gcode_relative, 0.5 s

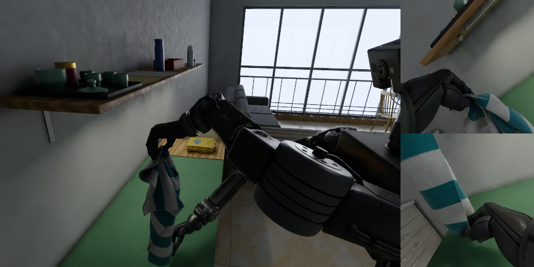R 616 -40 848, 7 90 -44, 100 -7 2, 0, tips 13 34 106, 18 44 106, 4 42 105, -11 38 102, -24 40 92. L 642 -5 1237, 37 3 -93, -93 -6 -37, 0, tips 11 -30 105, 18 -42 105, 2 -43 107, -10 -39 103, -23 -40 92. Base. Camera 452 521 1500, 12 -93 -35, -99 -14 2

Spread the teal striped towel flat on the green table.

T1 G91 G1 X-3.2 Y-55.4 Z42.2 A-7.5 B-3.0 C0.4 S0.0
T2 G91 G1 X-2.2 Y15.9 Z-0.3 A-0.5 B2.2 C-2.5 S0.0
